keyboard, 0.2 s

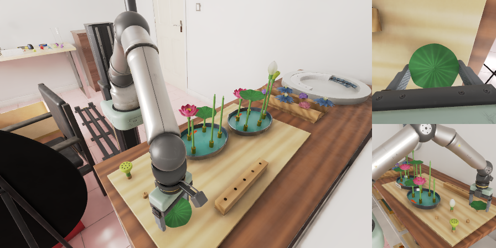R -45 485 282, 0 100 0, -61 0 -79, 89. Camera 532, -1 56 83, 100 3 0

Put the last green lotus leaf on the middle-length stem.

> d3 r26 w8 x1
